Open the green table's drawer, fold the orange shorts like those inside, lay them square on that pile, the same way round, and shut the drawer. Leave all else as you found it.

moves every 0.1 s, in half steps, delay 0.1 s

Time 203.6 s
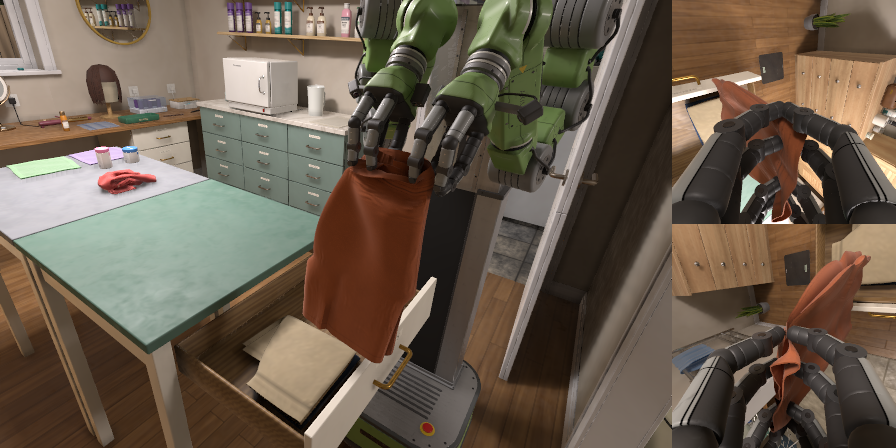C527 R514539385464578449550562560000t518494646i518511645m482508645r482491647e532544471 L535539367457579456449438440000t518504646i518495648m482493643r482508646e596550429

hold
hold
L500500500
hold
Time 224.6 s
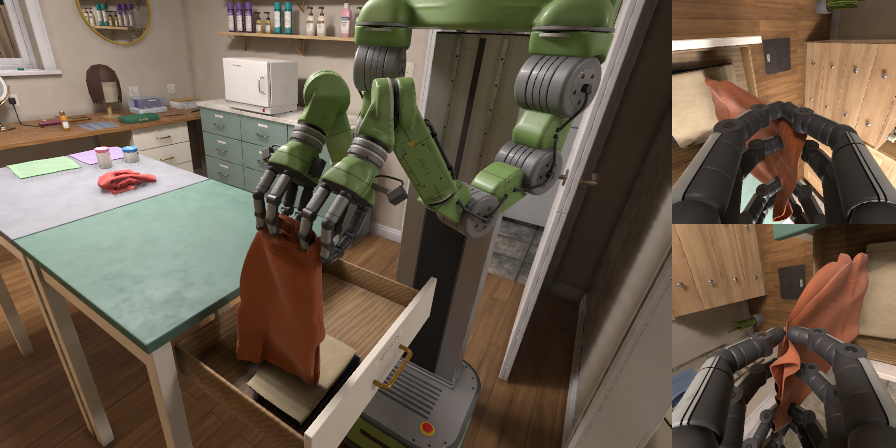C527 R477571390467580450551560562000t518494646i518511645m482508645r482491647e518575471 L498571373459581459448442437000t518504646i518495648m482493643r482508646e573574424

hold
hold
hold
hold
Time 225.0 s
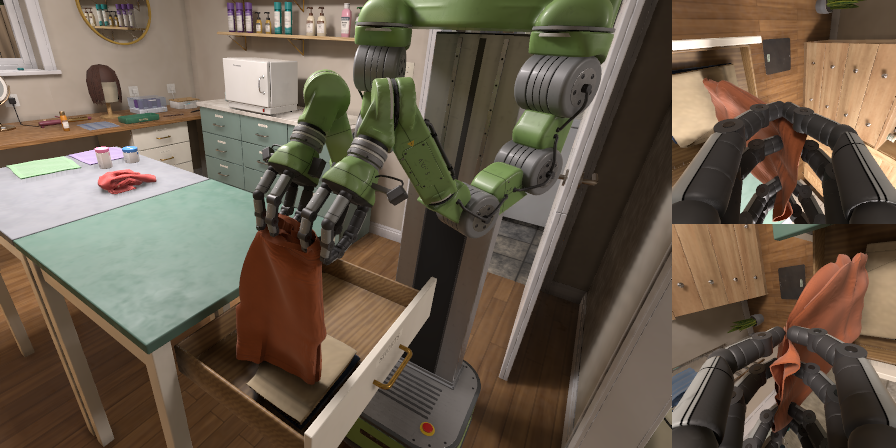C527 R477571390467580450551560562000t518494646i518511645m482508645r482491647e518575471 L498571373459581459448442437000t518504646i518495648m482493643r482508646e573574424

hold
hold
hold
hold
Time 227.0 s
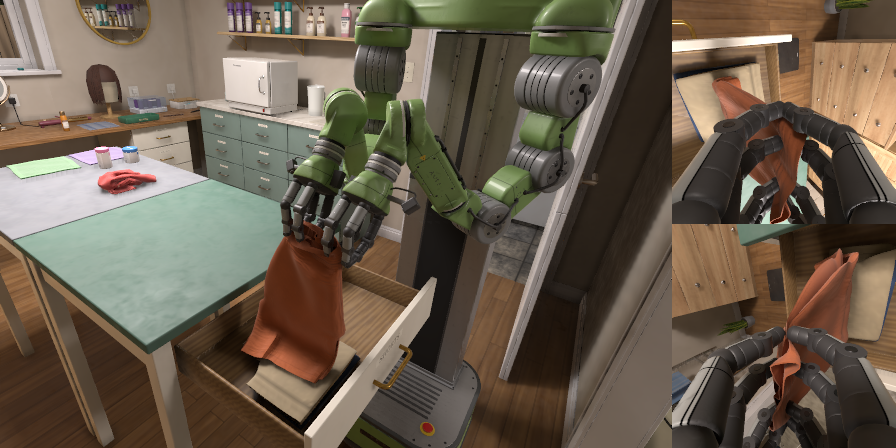C527 R487581404468582453553557563000t518494646i518511645m482508645r482491647e525582486 L507581386459582459448442437000t518504646i518495648m482493643r482508646e585582433

R516510521502500500500 L516510523502500500500
R517510520502500500500 L516510523504500499500
R517512520503500497500 L516512521
R516510521 L516512521501500498500
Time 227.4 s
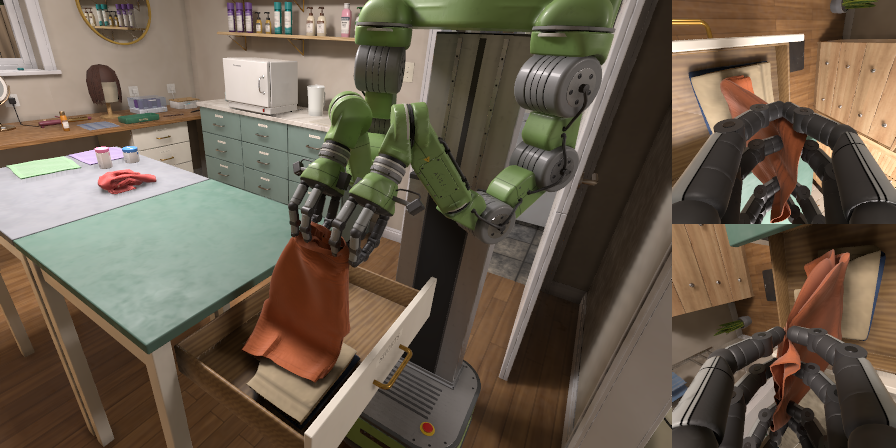C527 R490583408469583454554556563000t518494646i518511645m482508645r482491647e527583491 L510583391460583461447444436000t518504646i518495648m482493643r482508646e588583435

R516512521 L516512523501500498500
R516512521501500498500 L516510523503500497500
R516512521503498497500 L516512521
R513510517 L513512517501498498500
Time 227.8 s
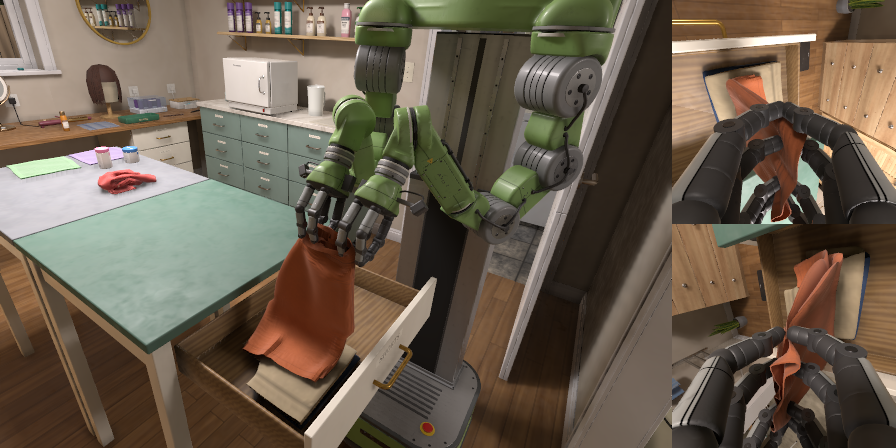C527 R493586413470584455554554564000t518494646i518511645m482508645r482491647e529584496 L513586396462584462446446435000t518504646i518495648m482493643r482508646e592584437

R512512516503498497500 L512514516501498498500
R512514514 L512514514504498499500
R509514512 L512514514
R509516510502500500500 L509516512501500498500
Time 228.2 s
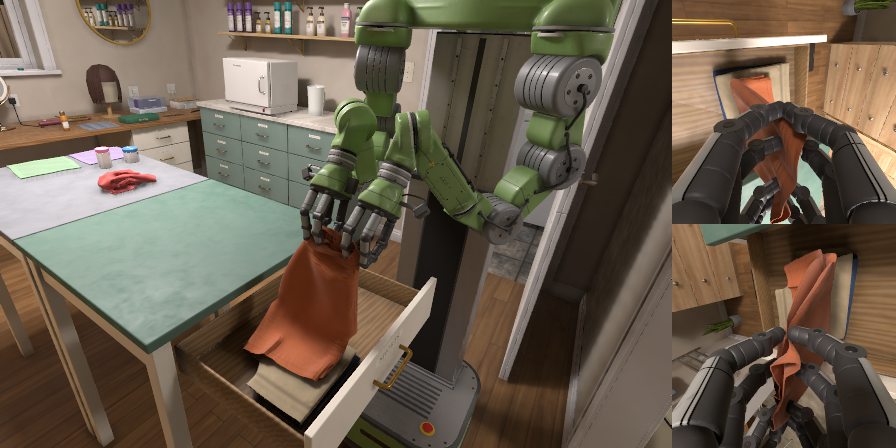C527 R495589416472585456554552566000t518494646i518511645m482508645r482491647e530584499 L516589399463585463447448433000t518504646i518495648m482493643r482508646e595585439

R509516510504498499500 L509516512501500498500
R509516510503498497500 L509516510503498497500
R507516511 L509518510
R506518509501500498500 L507518511501498498500
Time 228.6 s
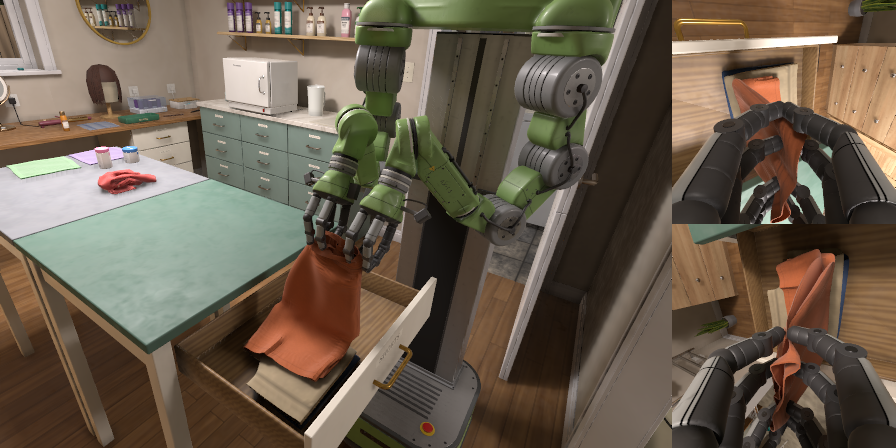C527 R497593417474587458554550568000t518495646i518511645m482508645r482491647e531585502 L517593401465587464446450432000t518504646i518495648m482493643r482508646e597586440

R506520509 L506518509501498498500
R506518507502498500500 L508520508504498499500
R506520507503498497500 L506520507504498499500
R505520505503498497500 L506520507
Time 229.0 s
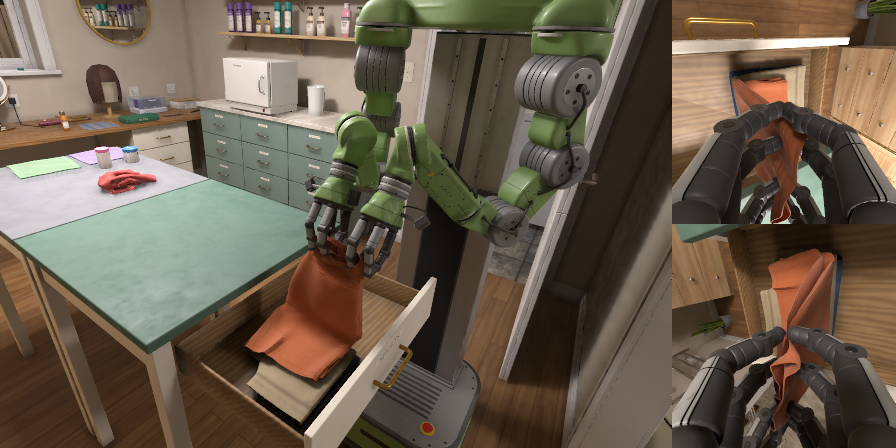C527 R498597419475587459554548569000t518495646i518511646m482508645r482491647e531586505 L519598403467588465447452430000t518504646i518495648m482493643r482508646e600588441

R503520503 L505522505501500498500
R503520503502498500500 L503522503503498497500
R502512501 L500512502
R502504501
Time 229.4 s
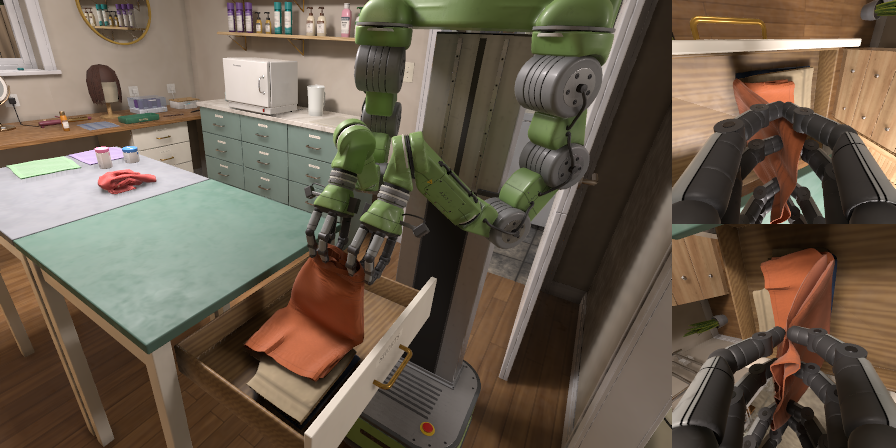C527 R498602420476589460554546570000t518495646i518511646m482508645r482491647e532587507 L519602403469589466447454429000t518504646i518495648m482493643r482508646e601589441

L502498501
hold
hold
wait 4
R497506497501500498500 L500506498502500500500
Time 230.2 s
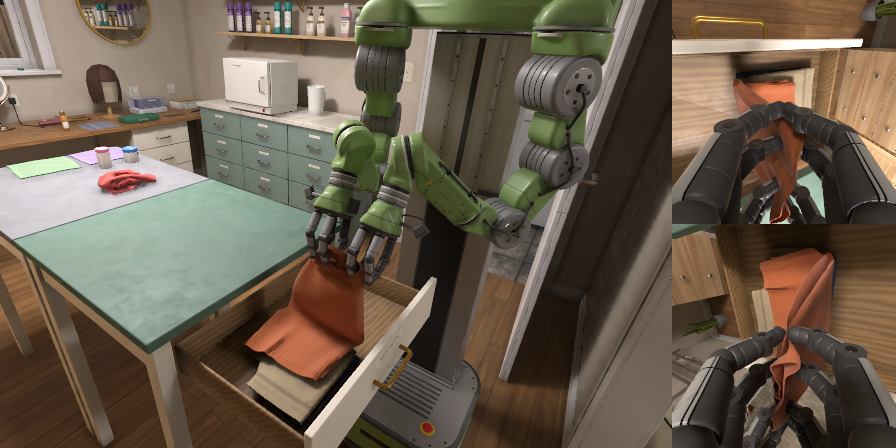C527 R498602420477589460554546570000t518495646i518511646m482508645r482491647e532587507 L519602403469589466447454429000t518504646i518495648m482493643r482508646e601589441

R494512493505498495500 L499512494505500497500
R494514491507498494500 L496514491505500497500
R493514489505500497500 L493512489505500497500
R493516489505500497500 L494514491505500497500
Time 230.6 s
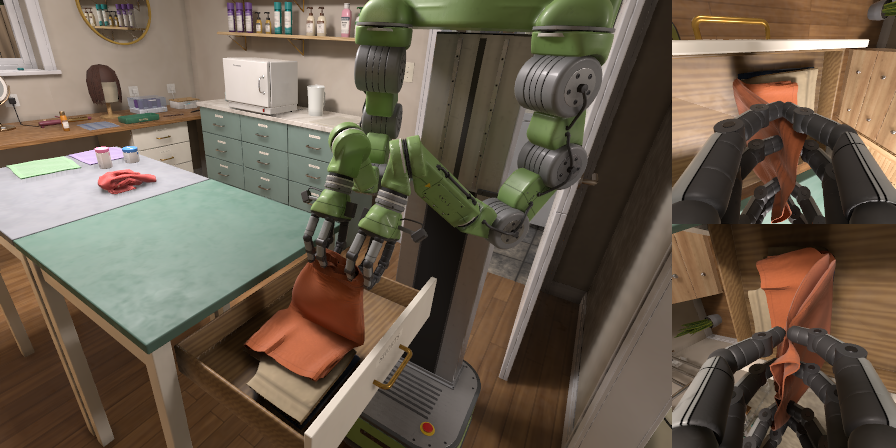C527 R497604418480590462554542572000t518495646i518511646m482508645r482491647e531587504 L519605402470590469446457428000t518504646i518495648m482493643r482508646e600589440

R493514489505498497500 L496514491507498496500
R491514490505498497500 L496514491507498496500
R491514488505500497500 L493514489505500495500
R491516488505500495500 L493516487505500495500
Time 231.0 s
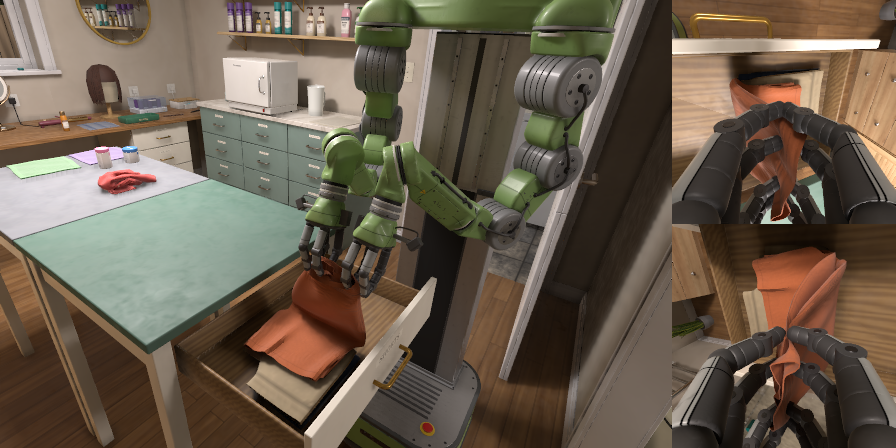C527 R495608416482592466555538574000t518495646i518511646m482508645r482491647e530588500 L517608400473593473445462425000t518504646i518495648m482493643r482508646e597588439

R490516486505500495500 L490516486505500497500
R490516484507500496500 L490516486507500496500
R490514484507500496500 L490514484507500496500
R487516483507500496500 L490516484505500495500
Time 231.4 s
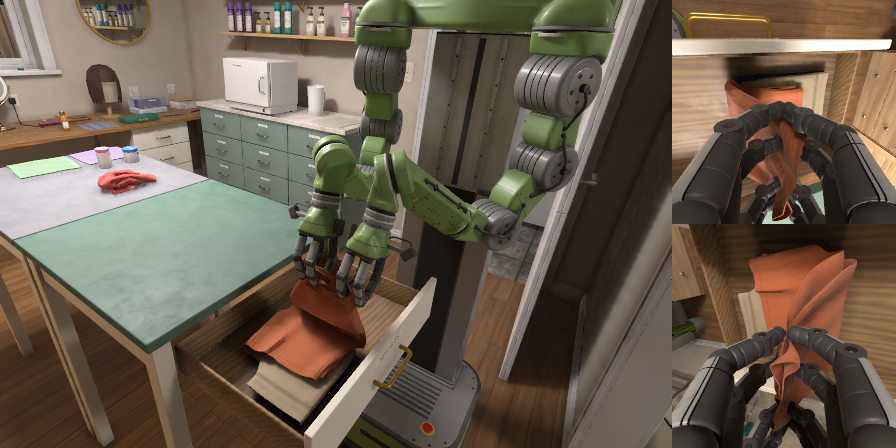C527 R493612412486594470556533576000t518495646i518511646m482508645r482491647e528587495 L515612397477595477444468424000t518504646i518495648m482493643r482508646e593588437

R487516483505500497500 L487516483505500495500
R487516481505500497500 L485516481505498497500
R487516481507500496500 L487516481507498496500
R487516481507500494500 L487516481507500494500
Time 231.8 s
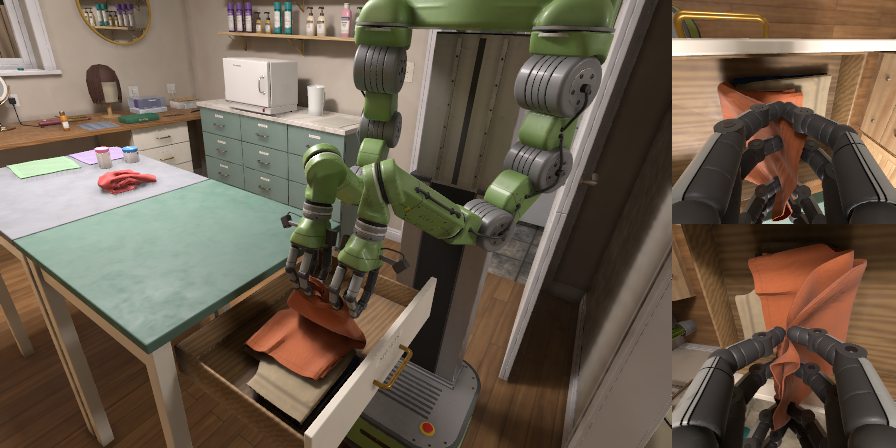C527 R490616408488596475557527578000t518495646i518511646m482508646r482491647e525587489 L512616393480596481443473422000t518504646i518495648m482493644r482508646e588587433

R487516481507500494500 L487516481505500495500
R487518481505500497500 L487516481505500497500
R487518483505500497500 L487518483507500496500
R487518483507500496500 L487518483505500497500
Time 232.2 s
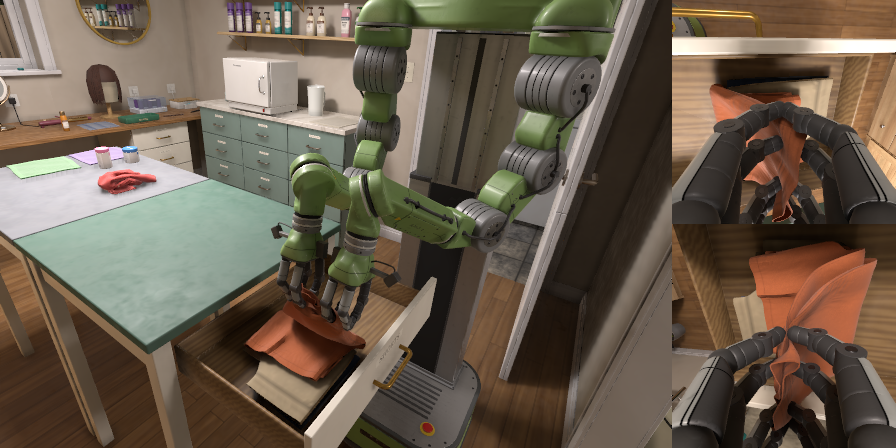C527 R487620404492598480558521579000t518495646i518511646m482508646r482491647e522586482 L509620388484598486443479421000t518504646i518495648m482493644r482508646e583585430

R487516483507500496500 L487518483505500495500
R487518483507500496500 L489518482507498494500
R487518483507500496500 L487518483507498494500
R487518483507500496500 L487520483505500497500
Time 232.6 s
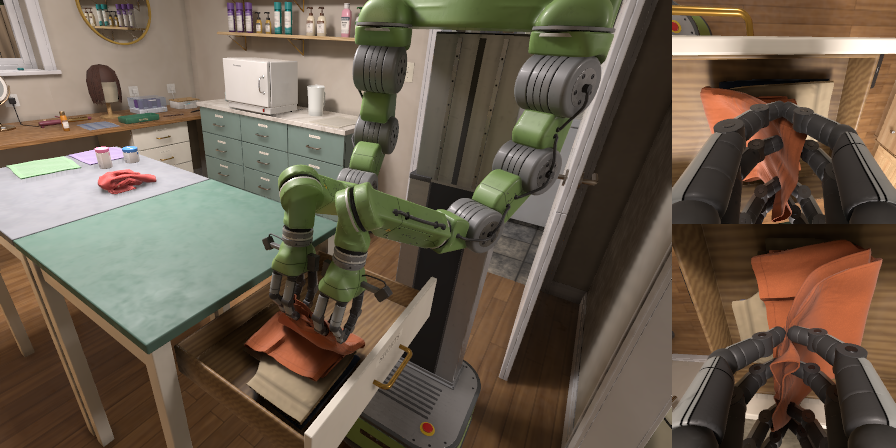C527 R483625400496599486558514580000t518495646i518511646m482508646r482491647e518584474 L505625384489599492442487419000t518504646i518495648m482493644r482508646e577583425

R489520482507500496500 L489520482505500497500
R489520480507498496500i500458470 L489520482507500494500
R489520482505498497500 L489520482507500494500
R487520483505500497500 L487520483505500495500
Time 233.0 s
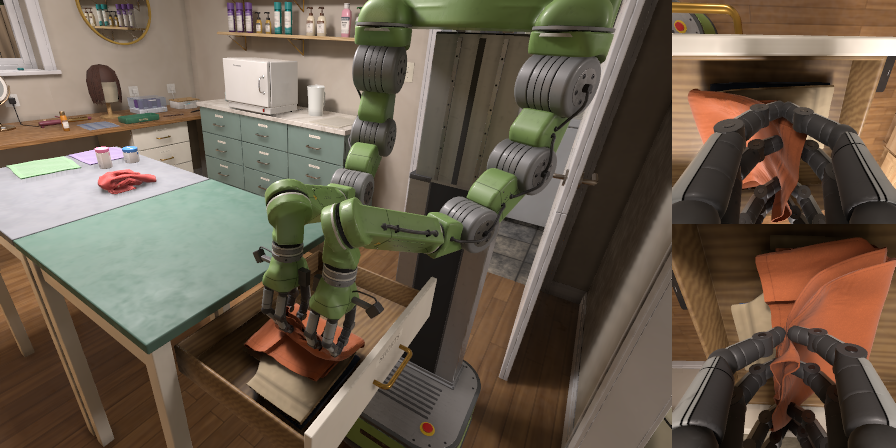C527 R481629396498600491558508581000t518495646i518511646m482508646r482491647e515583469 L503629381493600496442492419000t518504646i518495648m482493644r482508646e573581422

R488520484507500496500 L490520484505498495500
R490520484507500496500 L490520486505500497500
R492520485505500497500 L491520488505500497500
R491520488505500497500 L491520488505500497500
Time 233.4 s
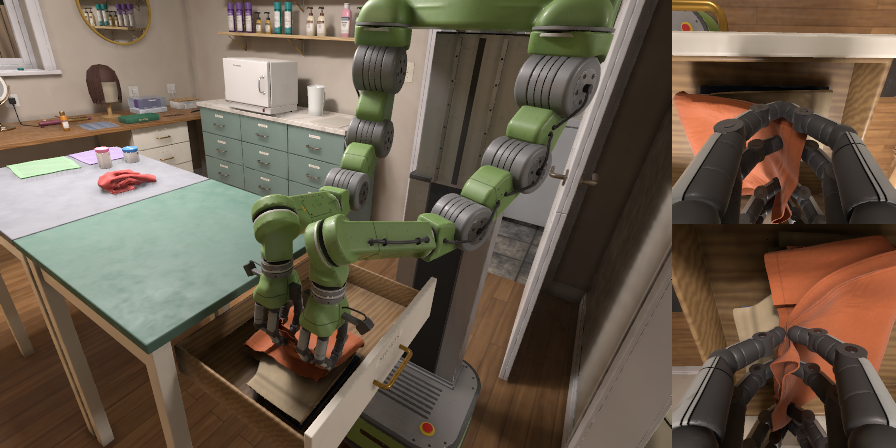C527 R478634392502600497558502581000t518495646i518511646m482509646r482491647e512580463 L500634377497600500442498419000t518504646i518495648m482493644r482508646e568577417

R491520490505500497500 L493520487505500497500
R493520489506500499500 L493522487505500497500
R493522489504500499500 L493522489503500497500
R493522489503500497500 L493520489503500497500
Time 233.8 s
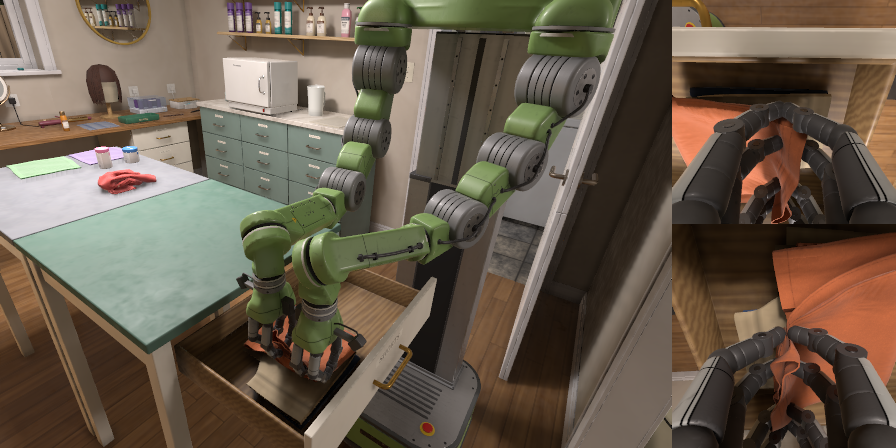C527 R476639390504600501558497581000t518495646i518511646m482509646r482491647e509578458 L498639374500600504442504419000t518504646i518495648m482492644r482508646e563573413

R494520491503500497500 L494520491503500497500
R494520491503500497500 L494520491503500497500
R496520493504500499500 L496520493503500497500
R497510497 L499510496
